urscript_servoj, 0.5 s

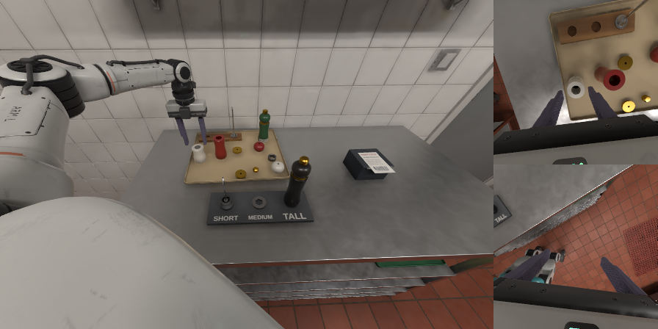R joints -21 126 41 98 -54 99 -150, 396 -351 324, 0 0 -100, 0 -100 0, 128. L joints 113 68 -121 69 102 -84 -143, 473 550 104, 0 -1 -100, 63 -77 0, 62. Torso joints 388. Base. Head 36 43. Camera 137 48 503, 59 43 -68, 59 -81 0
servoj([-0.3635, 2.1958, 0.7164, 1.7141, -0.9510, 1.7195, -2.6161]) # right
rq_move(0) # right
servoj([1.9644, 1.1881, -2.1183, 1.2085, 1.7754, -1.4575, -2.4878]) # left
rq_move(131) # left
set_torso([0.388])
set_base([0.000, 0.000, 0.0000])
set_head([0.6255, 0.7519])

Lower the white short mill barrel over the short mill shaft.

servoj([-0.3644, 2.1963, 0.7164, 1.7136, -0.9507, 1.7195, -2.6161]) # right
servoj([1.9268, 1.1906, -2.1167, 1.2131, 1.7718, -1.4183, -2.4845]) # left
set_base([0.000, 0.000, -0.0003])
